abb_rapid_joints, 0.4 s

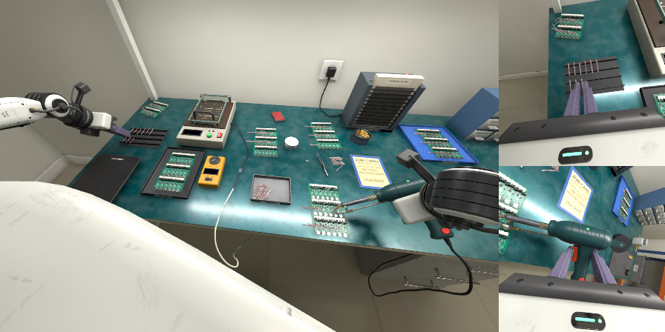R joints 107 39 -123 120 -127 81 -129, 519 -245 119, 56 -32 -76, 42 -68 60, 46. L joints 79 99 -102 78 -82 33 -1, 411 725 58, 53 20 -82, 37 -93 1, 7. Torso joints 305. Base. Head 27 50. Camera 139 35 519, 57 29 -76, 45 -89 0
T_ROB_R: MoveAbsJ [107.4,38.7,-122.6,120.0,-127.1,81.1,-128.8], vmax, fine, tool0;
T_ROB_R: g_MoveTo 45.7;
T_ROB_L: MoveAbsJ [79.0,98.9,-101.9,78.4,-82.3,33.3,-1.0], vmax, fine, tool0;
T_ROB_L: g_MoveTo 6.8;
Set_torso [304.7];
Set_base [0.0,0.0,0.0];
Set_head [27.0,49.9];

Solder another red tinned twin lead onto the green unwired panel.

T_ROB_R: MoveAbsJ [107.5,38.7,-122.6,120.1,-127.2,81.2,-128.7], vmax, fine, tool0;
T_ROB_R: g_MoveTo 43.2;
T_ROB_L: MoveAbsJ [77.8,97.6,-103.8,77.2,-80.8,30.3,-1.7], vmax, fine, tool0;
T_ROB_L: g_MoveTo 8.4;
Set_base [0.1,0.0,0.0];
Set_head [26.8,49.9];
